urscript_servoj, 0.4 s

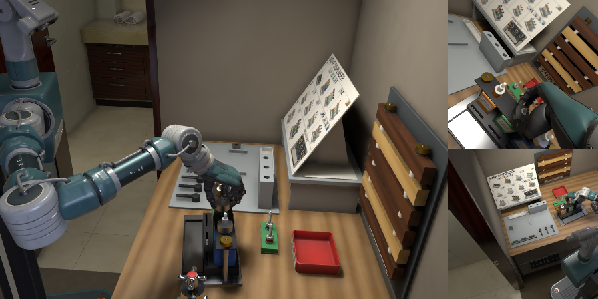R joints 85 77 -76 108 77 -64 26, 542 -314 153, 1 1 -100, 99 15 1, 27, tips 14 25 124, 24 67 125, 5 68 124, -9 40 58, -21 41 53. Torso joints 653. Base. Camera 375 -1135 750, 18 86 -47, 98 -19 2
servoj([1.4764, 1.3369, -1.3220, 1.8912, 1.3352, -1.1247, 0.4466])
rq_move(182)
set_thumb([0.014, 0.025, 0.124])
set_index([0.024, 0.067, 0.125])
set_middle([0.005, 0.068, 0.124])
set_ring([-0.009, 0.040, 0.058])
set_little([-0.021, 0.041, 0.053])
set_torso([0.653])
set_base([0.000, 0.000, 0.0000])

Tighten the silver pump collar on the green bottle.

servoj([1.5290, 1.1557, -1.3773, 1.9550, 0.9685, -1.6402, 1.4201])
rq_move(219)
set_thumb([0.015, 0.028, 0.123])
set_index([0.023, 0.065, 0.124])
set_middle([0.005, 0.066, 0.124])
set_ring([-0.010, 0.042, 0.057])
set_little([-0.021, 0.041, 0.052])
set_torso([0.654])
set_base([0.000, 0.000, -0.0005])
